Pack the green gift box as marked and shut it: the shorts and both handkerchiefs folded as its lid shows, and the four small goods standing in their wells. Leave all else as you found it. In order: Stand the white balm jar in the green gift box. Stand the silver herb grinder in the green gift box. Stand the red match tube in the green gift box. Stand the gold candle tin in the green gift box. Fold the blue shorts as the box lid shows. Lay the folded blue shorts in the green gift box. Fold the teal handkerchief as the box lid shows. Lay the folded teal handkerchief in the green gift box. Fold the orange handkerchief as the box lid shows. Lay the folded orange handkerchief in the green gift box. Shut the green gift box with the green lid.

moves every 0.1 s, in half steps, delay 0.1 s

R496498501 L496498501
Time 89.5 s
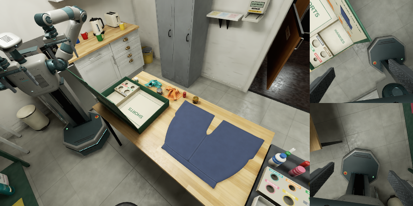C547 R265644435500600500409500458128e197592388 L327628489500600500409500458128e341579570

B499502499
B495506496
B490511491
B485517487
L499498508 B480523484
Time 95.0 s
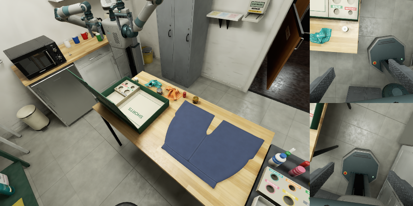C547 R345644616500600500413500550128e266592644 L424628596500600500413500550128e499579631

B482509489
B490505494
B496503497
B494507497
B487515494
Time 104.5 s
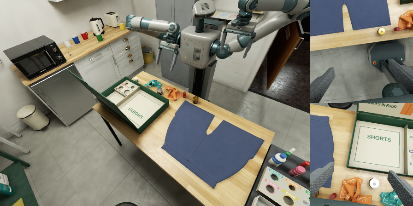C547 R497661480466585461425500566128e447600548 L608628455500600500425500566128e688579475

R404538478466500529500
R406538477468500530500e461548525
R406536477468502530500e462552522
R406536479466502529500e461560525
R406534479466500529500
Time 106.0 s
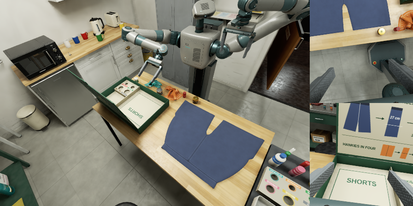C547 R463675471442547434425500566128e432621558 L607628455500600500425500566128e688579475

hold
R498498504
hold
hold
R477516538511500491500
R454530574521500481500
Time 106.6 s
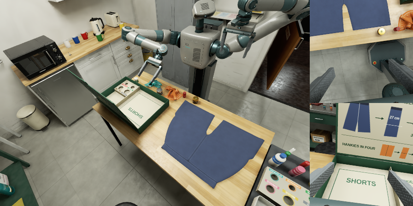C547 R463675472442547434425500566128e432621559 L607628455500600500425500566128e688579475

R437540602528500474500
R433542610529500472500
R434542607529500472500e487522659
R437542605532500473500e495524650
R437542605532500473500e505528638
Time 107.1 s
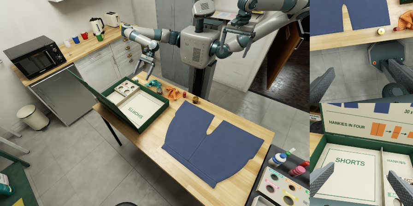C547 R449684494453571447425500566128e426626597 L607628456500600500425500566128e688579475

R438542606532500473500e511530625
R436542607531502471500
R436540607531502471500
R436540607532500473500
R438538606530500474500
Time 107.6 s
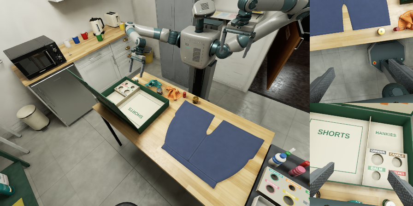C547 R435693515469588464425501566128e428633619 L607628456500600500425500566128e688579475

R438538606530500474500
R442534601530500477500
R461522571522500483500
hold
R497500510
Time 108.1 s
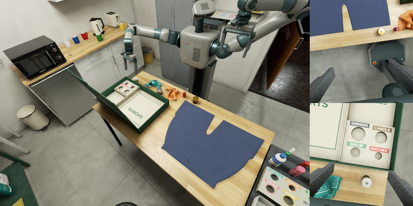C547 R422701537488598485425501566128e431640632 L607628456500600500425500566128e688579475

hold
hold
hold
hold
R503498500
R506496498
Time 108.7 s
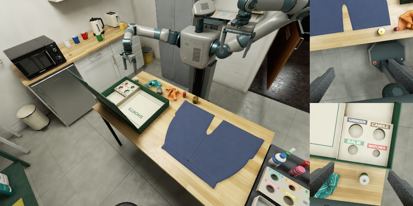C547 R421701538489598487425500566128e431640632 L607628456500600500425500566128e688579475

hold
hold
hold
R509528521505500496478e503502508
R515558542509500493460
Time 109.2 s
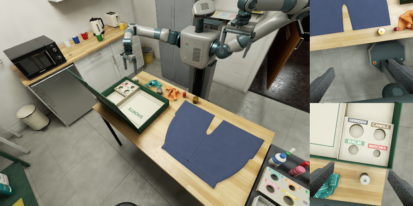C547 R422701538489598487425500566128e431640631 L607628456500600500425500566128e688579475

R518578557514500489471
R518582559513500487474
R520582558513500487500
R520582555513500487500
R515572539509500493500
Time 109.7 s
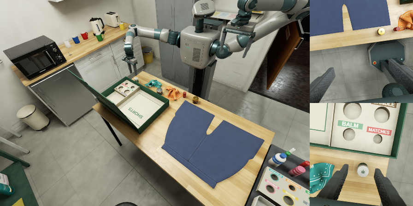C547 R425717549497600495425500566062e433645636 L607628456500600500425500566128e688579475

R507562519
R502554506
R501552502
R503552500e495504486
R503550500
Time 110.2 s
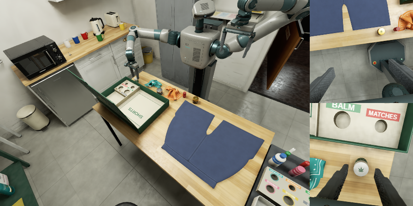C547 R427732553500600500425500566062e433649637 L607628456500600500425500566128e688579475

R501532502
hold
hold
R503498500
hold
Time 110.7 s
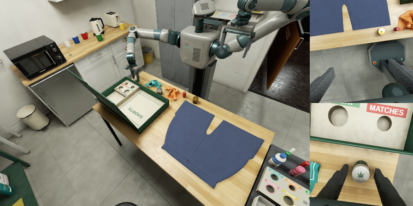C547 R427739554500600500425500566062e432650636 L607628456500600500425500566128e688579475

R502498499500500500496
R502498499
R502500496500500500496
hold
R502498499501500502496
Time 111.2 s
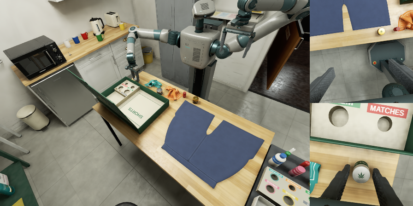C547 R427739553500600500425500566054e432650635 L607628456500600500425500566128e688579475

hold
R501498502500500500496
hold
R501498502500500500496
R503498500
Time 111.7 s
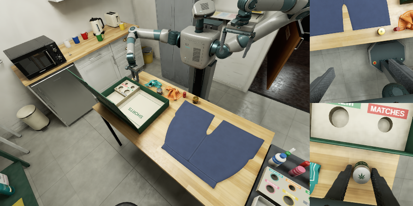C547 R427739553500600500425500566046e432650635 L607628456500600500425500566128e688579475

R503498500500500500496
hold
R501498502500500500496
hold
R501492502500500500496
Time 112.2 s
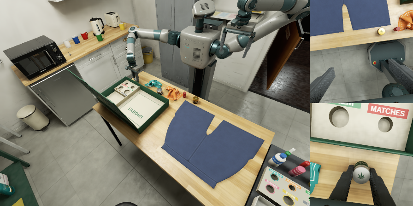C547 R427739553500600500425500566037e432650635 L607628456500600500425500566128e688579475

R502458499
R499420496
R498394494
R498392494
R495414484
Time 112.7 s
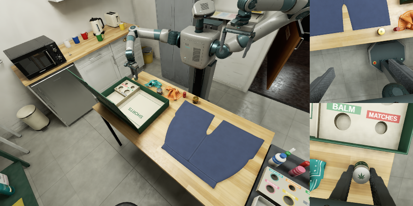C547 R426726552500600500425500566037e433647636 L607628456500600500425500566128e688579475

R491442466e486470463
R487470444e478470442
R488486429e474468424
R488496419
R488498416
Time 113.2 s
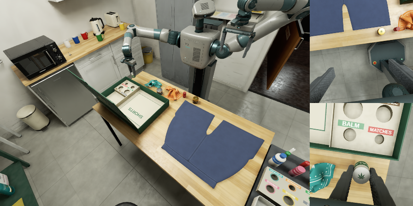C547 R424716542500600501425500566037e428640624 L607628456500600500425500566128e688579475

R488498416
R489500420
R489514433
R490530452
R493542475
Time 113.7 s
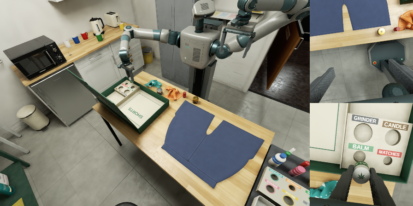C547 R421718524500600501425500566037e424638607 L607628455500600500425500566128e688579475

R498544491
R500544500e497512490
R504542502
R501528502
R501514502
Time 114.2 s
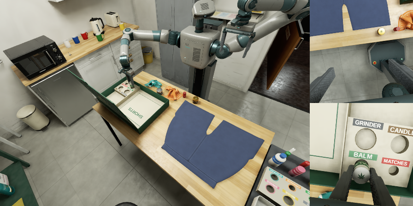C547 R420728522500600500425500566037e424642604 L607628456500600500425500566128e688579475

hold
hold
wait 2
R504502502
R504506502
R502510503
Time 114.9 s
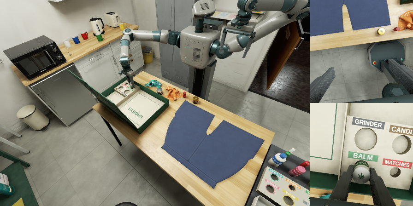C547 R420730522500600500425500566037e424642604 L607628456500600500425500566128e688579475

R501510502
R501510502
R501510502
R501510502
R501512502
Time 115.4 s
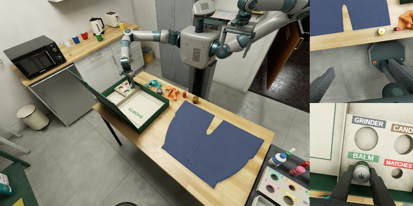C547 R420732522500600500425500566037e423643604 L607628456500600500425500566128e688579475

R501510502
R503508500
hold
hold
hold
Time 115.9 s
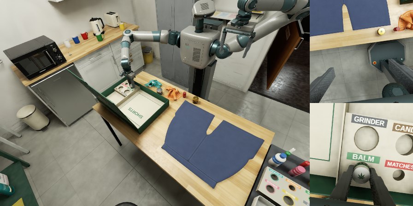C547 R420735522500600500425500566037e423644604 L607628456500600500425500566128e688579475

R501496502500500500513
hold
hold
hold
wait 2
R501458502
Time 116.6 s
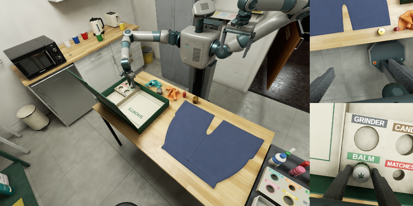C547 R420734522500600500425500566050e423644604 L607628456500600500425500566128e688579475

R507420499500500500524
R534404491e505458496
R567418481500500500516e503458485
R593450473e501466469
R605478469
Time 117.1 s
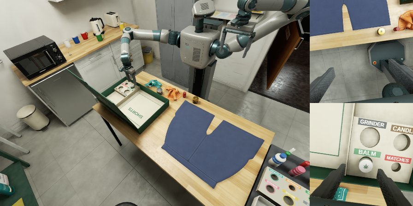C547 R425720521500600500425500566075e424638604 L607628456500600500425500566128e688579475

R610498468
R612502469
R614502470
R614500470500500500503e502482425
R612500469e507480414
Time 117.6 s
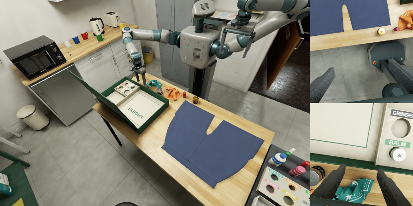C547 R449718513499600500425499566075e424634592 L607628455500600500425500566128e688579475

R614500467e509482410
R614502467e512490405
R609506471e517492404
R590516476e515500418
R568530483e511514433
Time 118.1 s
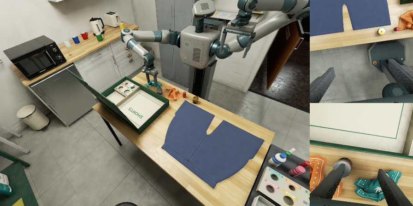C547 R477719505499600501425499566078e427630567 L607628455500600500425500566128e688579475

R551540488e508522445
R544546491e508526451
R531552494e505532461
R516558498499500498500e498540478
R504564499e496546488
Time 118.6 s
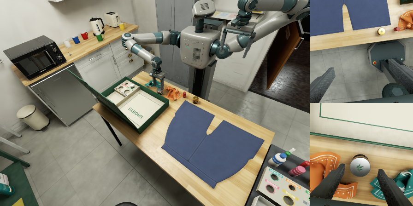C547 R487728502499600501425499566078e429635558 L607628455500600500425500566128e688579475

R500564503e499546488
R500544503
hold
hold
hold
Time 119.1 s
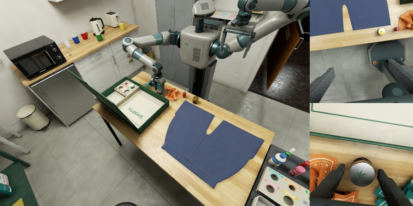C547 R487740502500600500425500566078e429643555 L607628455500600500425500566128e688579475

hold
hold
hold
R497498502
hold
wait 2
